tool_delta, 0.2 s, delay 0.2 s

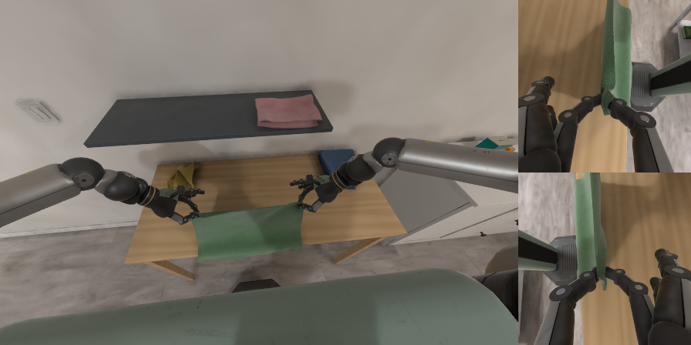R 156 568 301, -56 83 -3, -8 -1 100, 0, tips 0 -11 145, 23 78 145, 0 3 147, -23 77 145. L -228 567 260, 56 83 6, 10 0 -100, 0, tips 0 7 145, 23 -78 145, 0 -7 148, -23 -85 142. Base. Head -6 52. Camera 765, 0 79 61, 100 0 0

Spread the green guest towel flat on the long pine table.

R477534535498499500500t500526485i500500500m500462472r500500500 L476467534503499499500t500473484m500540471r500496497 B500500500 E500499
